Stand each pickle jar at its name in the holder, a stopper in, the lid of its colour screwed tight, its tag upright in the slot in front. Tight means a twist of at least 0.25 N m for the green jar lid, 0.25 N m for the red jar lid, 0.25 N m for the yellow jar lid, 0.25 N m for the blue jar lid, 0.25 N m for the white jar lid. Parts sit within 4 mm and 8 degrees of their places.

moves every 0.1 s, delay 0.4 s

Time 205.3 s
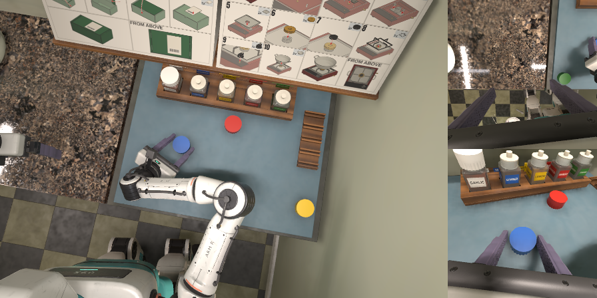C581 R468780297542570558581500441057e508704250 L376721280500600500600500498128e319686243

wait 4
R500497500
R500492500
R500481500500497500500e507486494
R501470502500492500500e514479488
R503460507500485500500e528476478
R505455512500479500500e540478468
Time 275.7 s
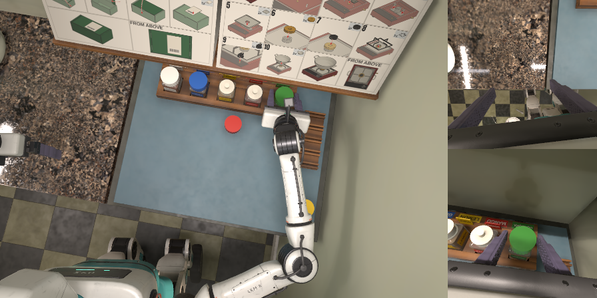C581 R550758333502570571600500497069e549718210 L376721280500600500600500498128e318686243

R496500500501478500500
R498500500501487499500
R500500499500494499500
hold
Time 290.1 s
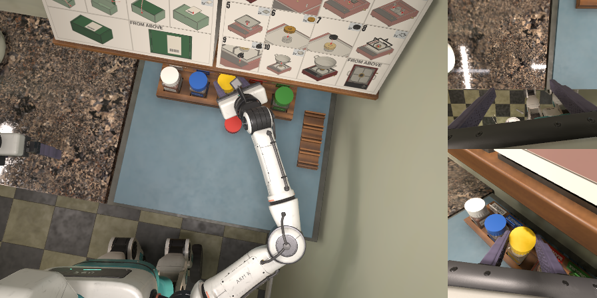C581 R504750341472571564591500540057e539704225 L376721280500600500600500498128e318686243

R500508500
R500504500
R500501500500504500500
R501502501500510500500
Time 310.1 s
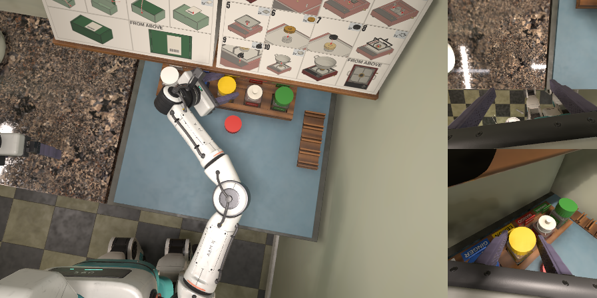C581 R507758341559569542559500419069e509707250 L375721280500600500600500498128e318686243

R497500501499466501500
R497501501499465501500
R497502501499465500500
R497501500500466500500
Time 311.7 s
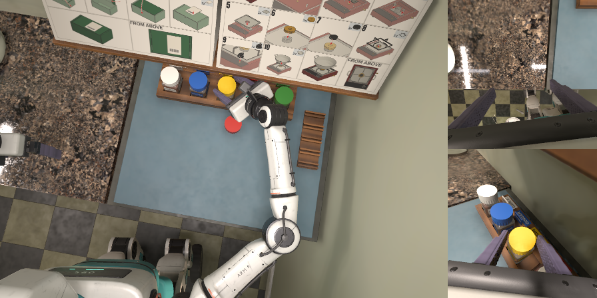C581 R503758341454569556577500563069e538715228 L376721280500600500600500498128e318686243

R500500500500500500460
hold
R500500500500500500460
R500500500500500500490
R501501500500503500490
R501502501500508500490
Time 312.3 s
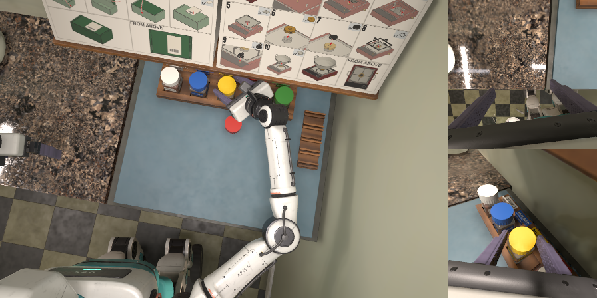C581 R503758341454569556577500563057e538716228 L376721280500600500600500498128e318686243

R502503501499515499500
R503503501499523499500
R503503501499527500500
R503504500499528500500
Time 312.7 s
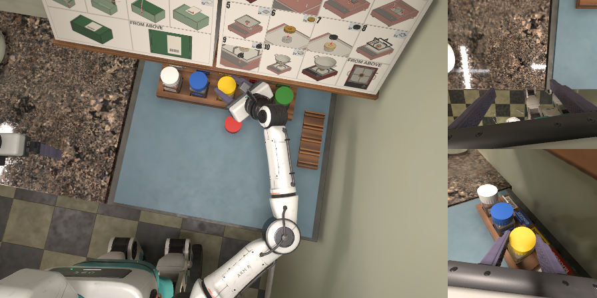C581 R503758341456569557580500561057e539715227 L376721280500600500600500498128e318686243

R502504500499529500500e495495507
R503504500499531500500 Le500503502
R503504500499533500500
R503504500499534500500
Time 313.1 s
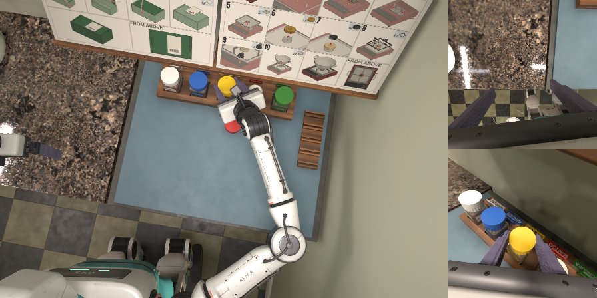C581 R504758342479569569596500529057e541710224 L375721280500600500600500498128e318686243

R503503499499535500500
R503503499500535500500e463494533
R503503499500535500500
R503503499500533500500
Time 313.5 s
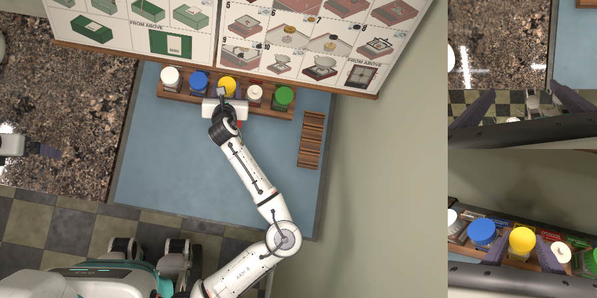C581 R505758342514569571598499481057e534709232 L375721280500600500600500498128e319686243

R503503498500530500500
R502503498500523500500
R501503499500514500500
R501503499500507500500
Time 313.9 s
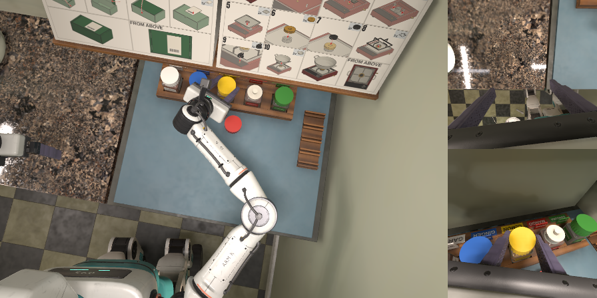C581 R506758341548569554575499434057e516707246 L375721280500600500600500498128e319687243

hold
hold
R500503500500500500514
R500503500500500500512
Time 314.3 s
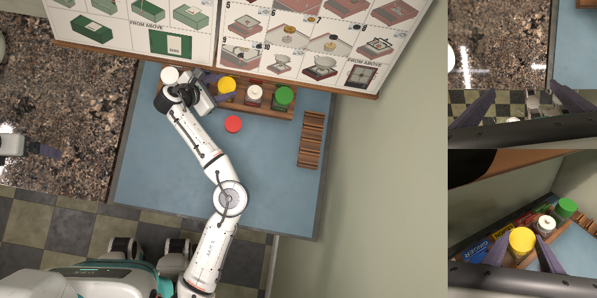C581 R507758340562569538553500415057e505708252 L375721280500600500600500498128e319687243

hold
hold
R500500500500499500500
R500499500500495500500
R500499501500490500500
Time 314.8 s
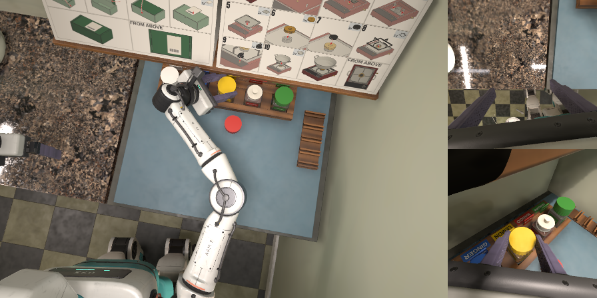C581 R507758340562569537552500414071e505709252 L376721280500600500600500498128e319687243

R500500501500482500500e530495485
R499500501499473500500
R498500501499468500500
R497500502500466501500
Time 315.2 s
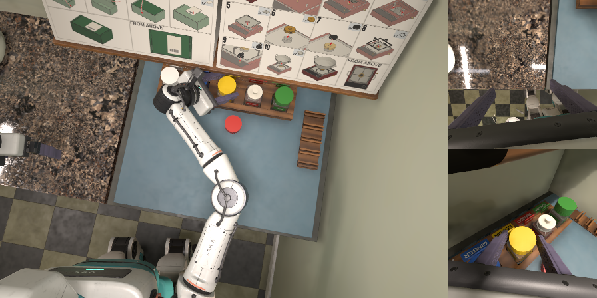C581 R507758341560569541556500417069e509708250 L375721280500600500600500498128e319687243

R497500502500466501500e539501466
R497501501499465500500
R497501500499465500500
R497501500499466501500
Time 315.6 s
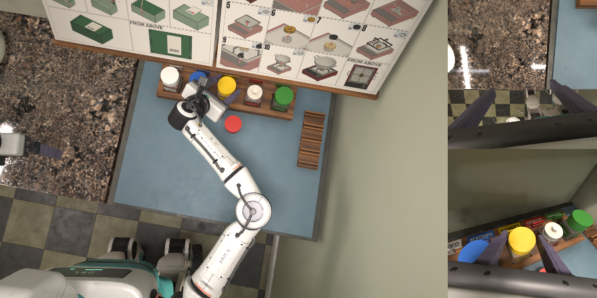C581 R506758341539569561585499447069e528708238 L376721280500600500600500498128e319687243

R498499500500468501500
R499500500500470500500
R499500500500470500500
R497500500500470500500
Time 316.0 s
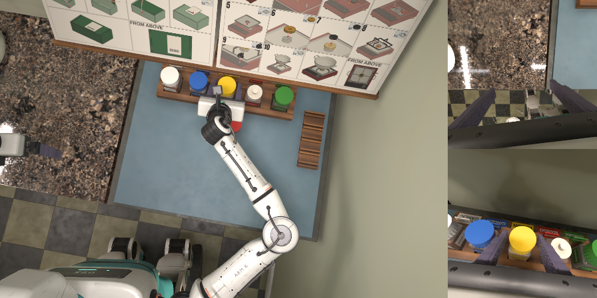C581 R505759341502570571600499498069e539710226 L376721280500600500600500498128e319687243

R496500499500474500500
R497500499501482500500
R498500499501490500500
R499500499500496499500
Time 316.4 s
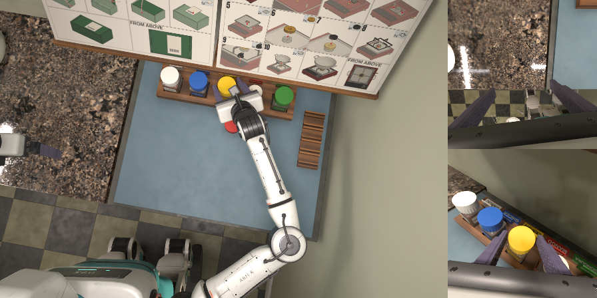C581 R504758341470570565591500542069e540714225 L376721280500600500600500498128e319687243

hold
R500500500500500500500
hold
R501500500
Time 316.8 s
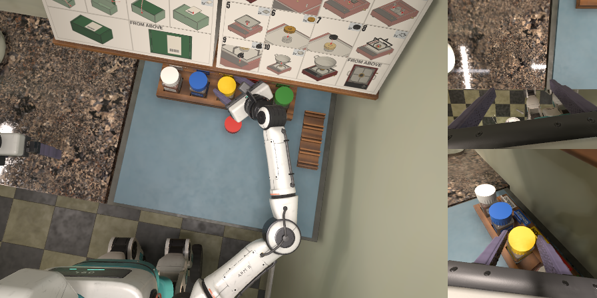C581 R503758341455569556578500562069e538717228 L376721280500600500600500498128e319687243

R500500500500500500460
R500500500500500500460
R500500500500500500460
hold
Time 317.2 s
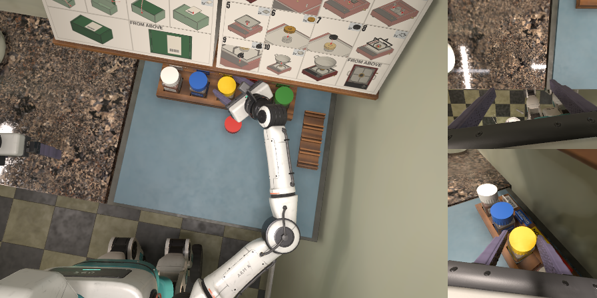C581 R503758341455570556578500563069e538717228 L376721280500600500600500498128e319687243

R500500500500500500460
R500500500500500500490
R501500501500503500490
R502501501500508500490
R503501501500516500500e508491489
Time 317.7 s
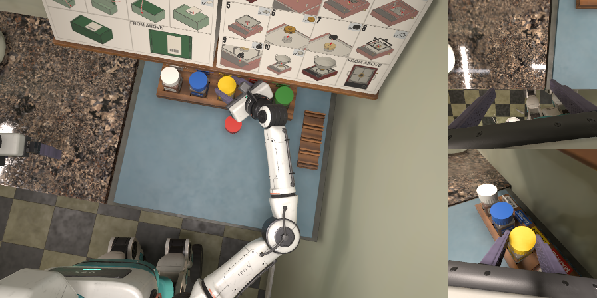C581 R503758341455570556578500563057e538717228 L376721280500600500600500498128e319687243

R503502502500523500500
R503502502500527500500
R503502501500528500500
R503502501499528500500e496496505
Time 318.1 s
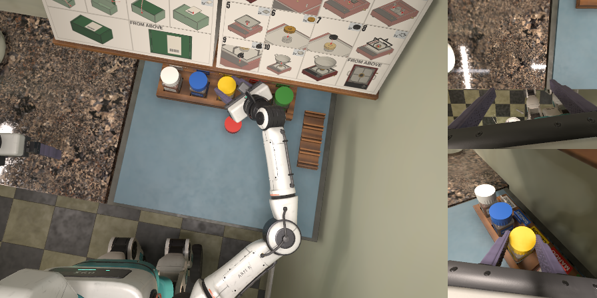C581 R503758341460570560583500556057e540715226 L375721280500600500600500498128e319687243

R503502501499530500500e491506513
R504502500500534500500
R504502500500537500500
R504502500500538500500
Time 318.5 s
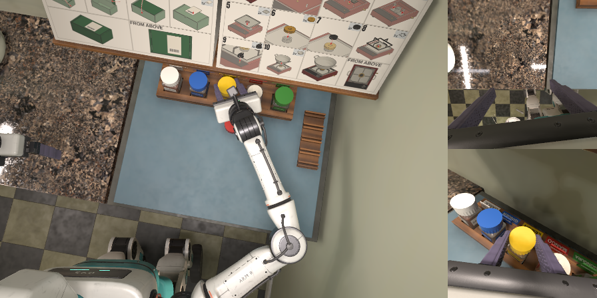C581 R504758341488570571598500517057e540711225 L375721280500600500600500498128e319687243

R504502500500536500500
R504502499500531500500
R503501499500526500500
R503501499501522500500
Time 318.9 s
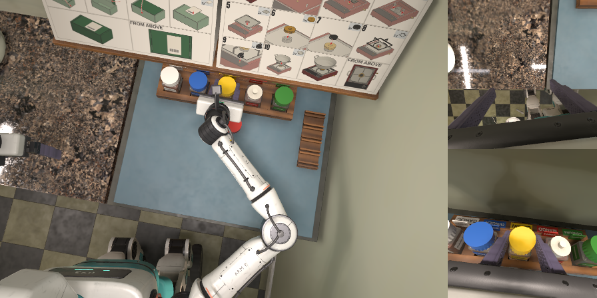C581 R506758341525569567594500466056e530711236 L375721280500600500600500498128e319686243

R503501499501519500500e472499516
R502501498500516500500
R500501498500511501500
hold
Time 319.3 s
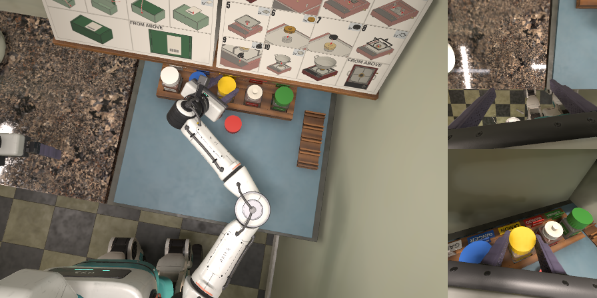C581 R506758341550570551572500430057e516711247 L375721280500600500600500498128e319686243

hold
hold
R500501499500504501514
R500501499500504501512
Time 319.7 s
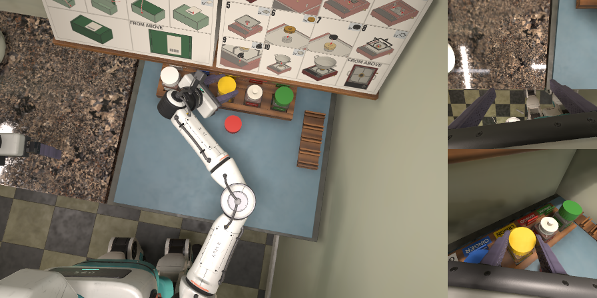C581 R507758341558569544561500421057e511711250 L376721280500600500600500498128e319687243

hold
R500500500500503500500
hold
hold
hold
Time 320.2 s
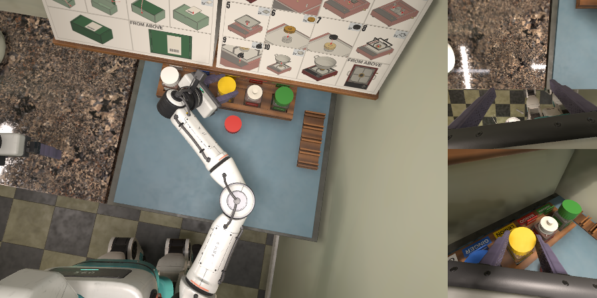C581 R507759341558569543559500419071e510711250 L376721280500600500600500498128e319687243

hold
hold
R498498498
R496494496
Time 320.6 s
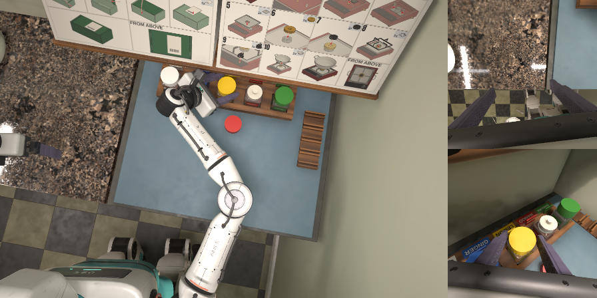C581 R507759341559569542558500418069e509711250 L376721280500600500600500498128e319687243

R492489494
R487484491
R483480487
R483481482500499500500
R493495469499497500500e521493488
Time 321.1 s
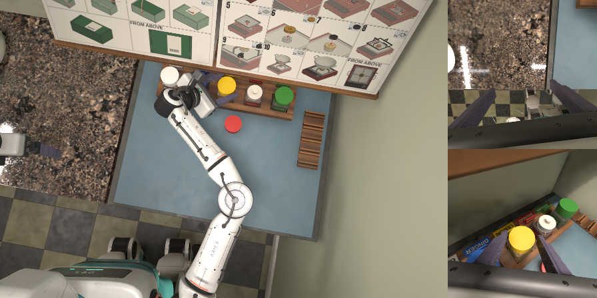C581 R505756339559569542558500418069e510710250 L376721280500600500600500498128e319687243

R506510458499495500500e537499479
R514525456500494500500
R514535460499494500500
R511537467499494500500
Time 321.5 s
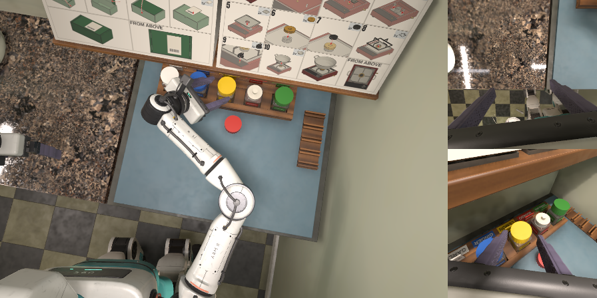C581 R499750330558569543560500420069e513706248 L375722280500600500600500498128e319687243

R508535475499495500500
R504526484
R502517491
R501508496499500501500
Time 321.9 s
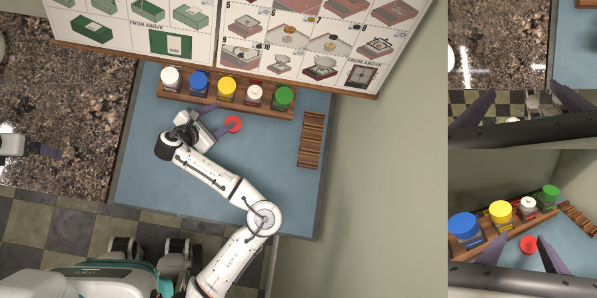C581 R504762313553569549568500426069e530712237 L376721280500600500600500498128e319687243

R500502499
hold
hold
hold
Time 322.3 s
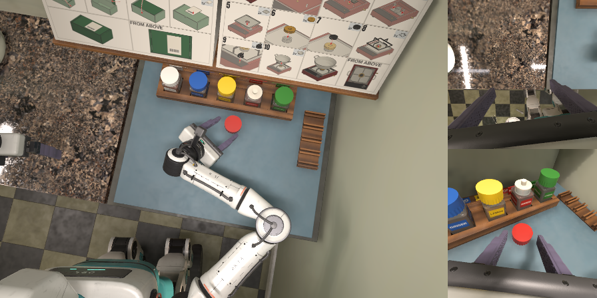C581 R505770308552569550569500428069e533716234 L375721280500600500600500498128e319687243

R500500500
R501502501
R502506503500500499500
R506511506e499501501
R509514509
R512515511
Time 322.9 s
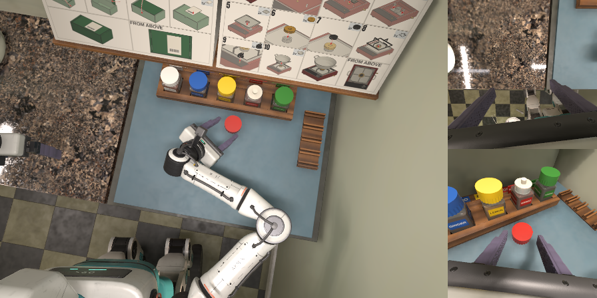C581 R505770308551570550569500428069e533716234 L376721280500600500600500498128e319687243

R513517511
R510513509
R505507505
R502502502
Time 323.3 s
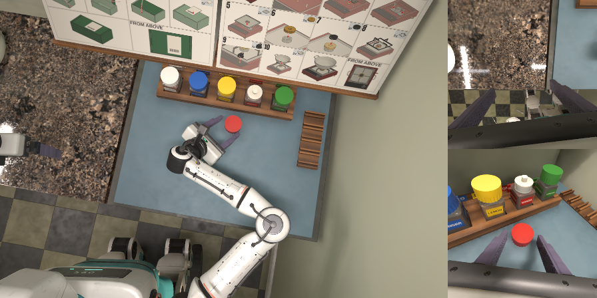C581 R508775311552569549569499428069e533717234 L376721280500600500600500498128e319687243

hold
hold
hold
R499500500500500500460
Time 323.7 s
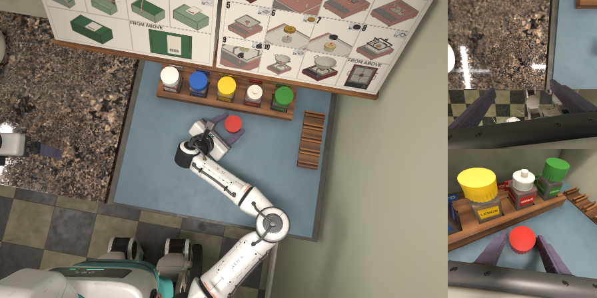C581 R512780315552569550569499428069e533719234 L376721280500600500600500498128e319687243

R500500500500500500460
R500500500500500500460
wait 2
R500500500500500500490
R500500500500500500490
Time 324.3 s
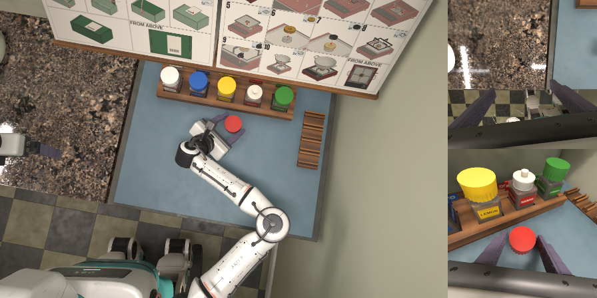C581 R512780315552569550569499428069e533719233 L376721280500600500600500498128e319687243

R500500500500500500490
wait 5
R500497500
R500492500
R499481499500496500500
R499471497500490500500
R502462495500482500500e524484470
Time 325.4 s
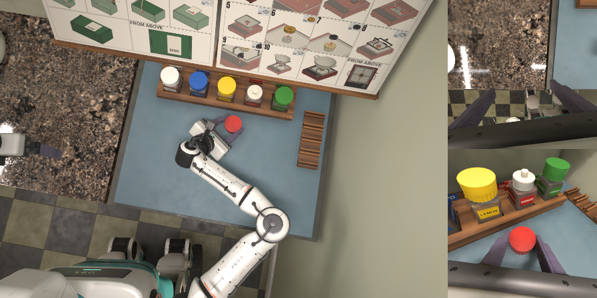C581 R512779314552569550569499428057e533719233 L376721280500600500600500498128e319687243

R504457496500476500500e529483459
R506458500500472501500e528487453
R508462506499470501500
R510469513499470500500
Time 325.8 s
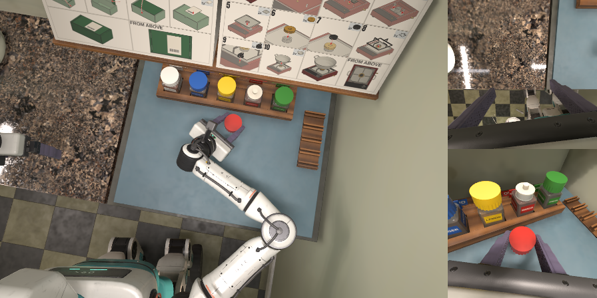C581 R512765313541569559583499444057e539714226 L376721280500600500600500498128e319686243

R512476518500471500500
R513484522501473500500
R514490525501475499500
R514497527501477499500
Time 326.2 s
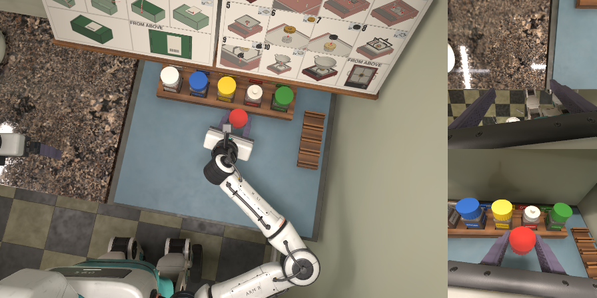C581 R515751316514571569598500480057e549711208 L376721280500600500600500498128e319687243

R513501528501480500500
R512504527501483499500
R510505523501486499500
R507506516500491499500
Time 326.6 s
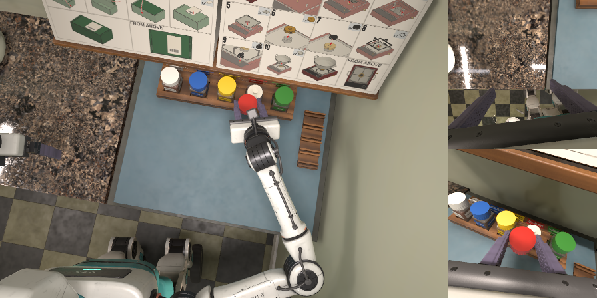C581 R521746326487570570598500518057e550711207 L376721280500600500600500498128e319687243

R505505510500495499500
hold
R501500501
hold
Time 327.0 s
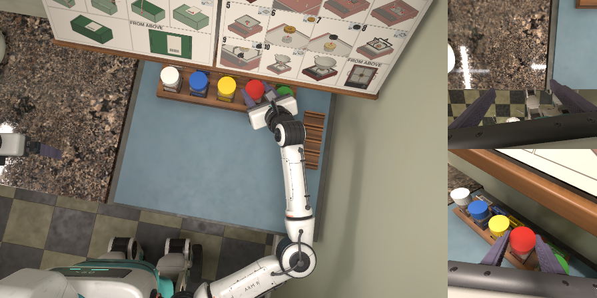C581 R526749336472570566592500539057e545712217 L376721280500600500600500498128e319687243

hold
R500505499501500500500
R500509499
R500511499
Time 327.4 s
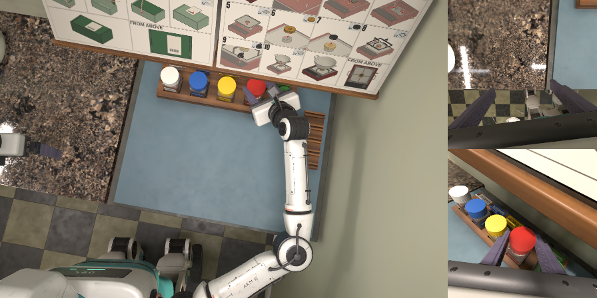C581 R526749337472570566591499540057e544713219 L376721280500600500600500498128e319687243

R499510500
R500511500
R500511500e500500500
R500508500
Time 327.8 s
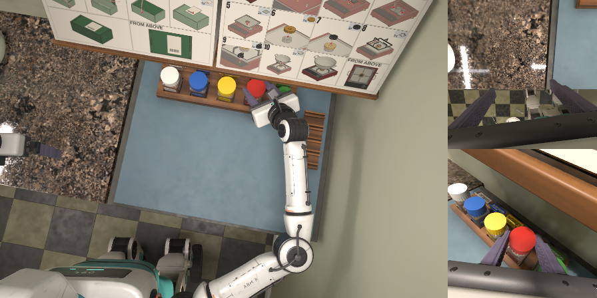C581 R526752337472569566591499540057e545714218 L376721280500600500600500498128e319687243

R500504500
R500502500500504500500
R501502500500510500500
R502503500500519500500
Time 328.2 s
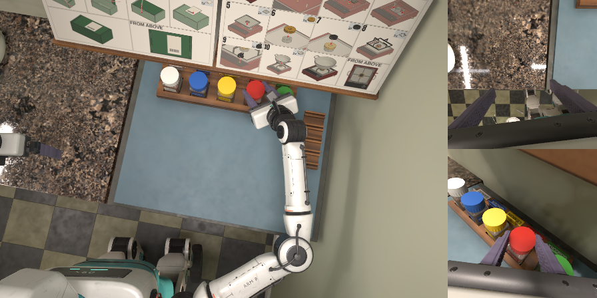C581 R526757337471569566592499540057e545715217 L376722280500600500600500498128e319687243

R502503500499526500500
R501503500499529500500
R502503500499530500500e494497511
R502503500499531501500
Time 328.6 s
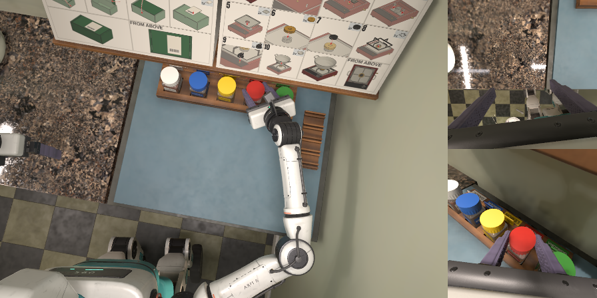C581 R527757337482569570597499525057e546714215 L376721280500600500600500498128e319687243

R503503500500533501500
R502503499500535500500
R502503499500535500500
R502503499500534501500
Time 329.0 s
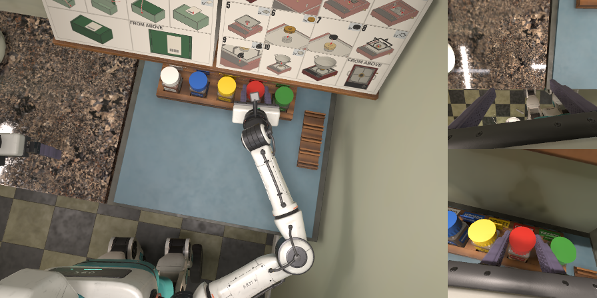C581 R528757337515569570598499480057e544711219 L376721280500600500600500498128e319687243

R502503498500532501500
R501502498500526500500
R500502499500518500500
R500502499500510501500
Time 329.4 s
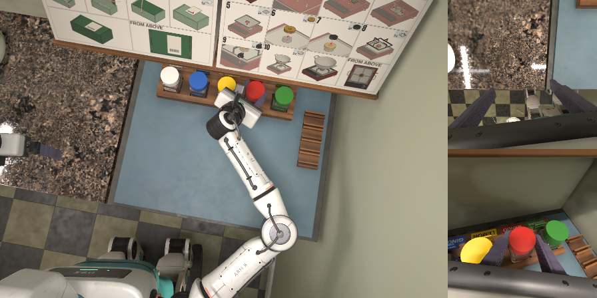C581 R529757337549569554575499433057e532710235 L375721280500600500600500498128e319687243

hold
hold
R500502500500500500515
R500502500500500500512
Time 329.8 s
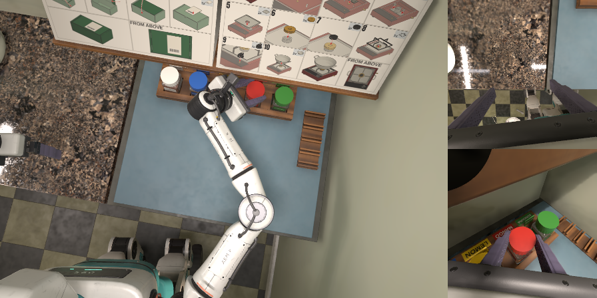C581 R529757336562569538552499415057e521710244 L375721280500600500600500498128e319687243

hold
hold
R500501500
hold
hold
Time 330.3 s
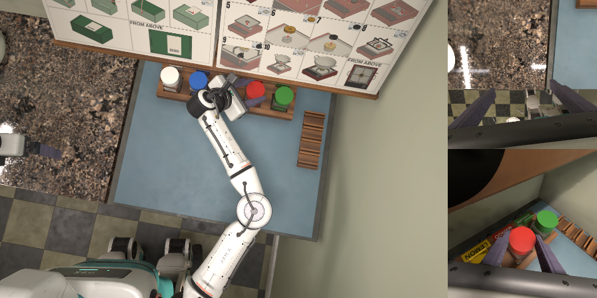C581 R529757336562569537552499415069e521711244 L376721280500600500600500498128e319687243

hold
R500499500500495500500e507496495
R499499501500489501500e516496488
R499499501500481501500
R499500502500473500500
